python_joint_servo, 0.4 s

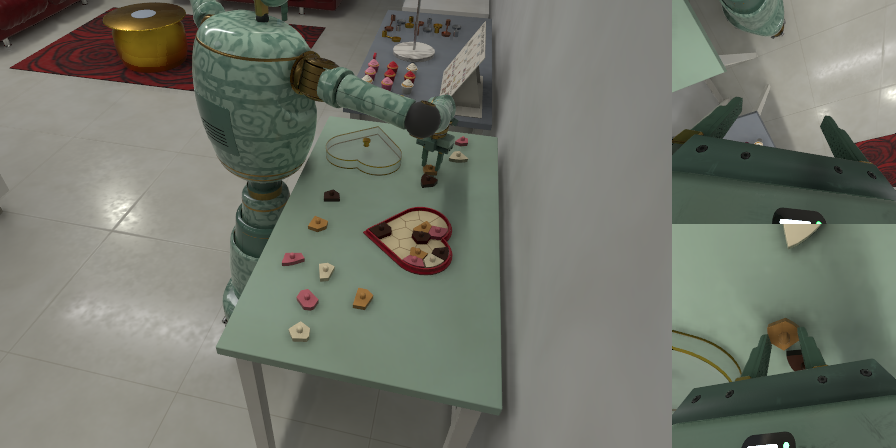R joints 76 82 -92 109 -124 83 -7, 373 -441 900, -1 1 -100, 20 -98 -1, 38. L joints 169 60 -137 123 164 -113 86, 334 299 1220, 0 0 -100, 0 100 0, 110. Torso joints 359. Base. Camera -805 -1167 1842, 53 52 -67, 71 -70 1
right.servo_j([1.322, 1.429, -1.612, 1.898, -2.160, 1.454, -0.120])
right.gripper.move(0.038)
left.servo_j([2.951, 1.045, -2.385, 2.141, 2.854, -1.970, 1.505])
left.gripper.move(0.110)
torso.move(0.359)
base.move(0.000, 0.000, 0.000)

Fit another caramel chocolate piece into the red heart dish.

right.servo_j([1.320, 1.425, -1.615, 1.897, -2.168, 1.458, -0.117])
right.gripper.move(0.000)
